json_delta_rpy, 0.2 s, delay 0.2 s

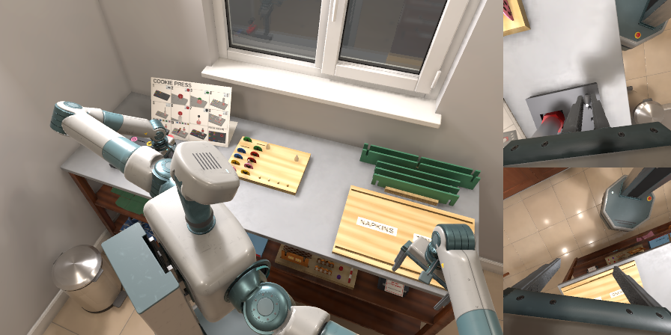R 469 -393 333, 0 0 -100, 0 100 0, 128. L 192 641 70, 0 0 -100, -89 -45 0, 19. Base. Camera -101 -451 1330, 36 53 -77, 80 -60 -4

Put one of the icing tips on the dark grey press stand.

{"left": {"position": {"x": 0.6, "y": 0.2, "z": -9.1}, "grip": 0.00}}
